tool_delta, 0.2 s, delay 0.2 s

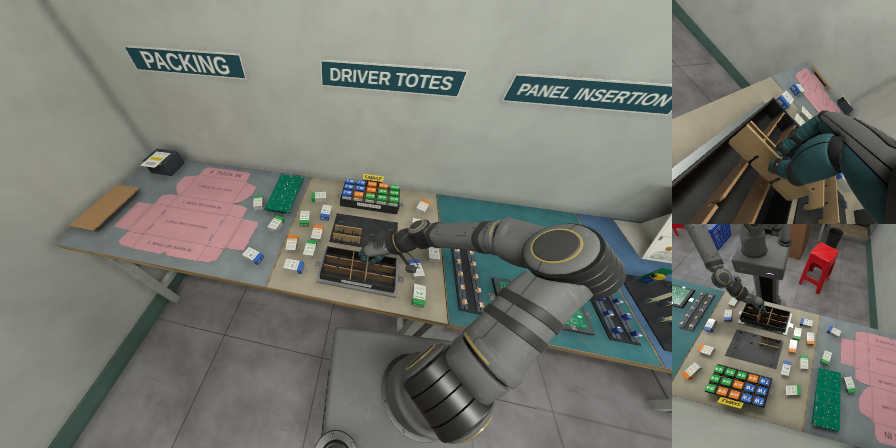R 105 680 379, -13 99 2, -98 -13 16, 0, tips 13 35 104, 18 44 105, 3 45 105. Base. Camera 752, 0 78 62, 100 0 0

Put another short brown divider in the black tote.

R500496534t502524488i498481490m501491495
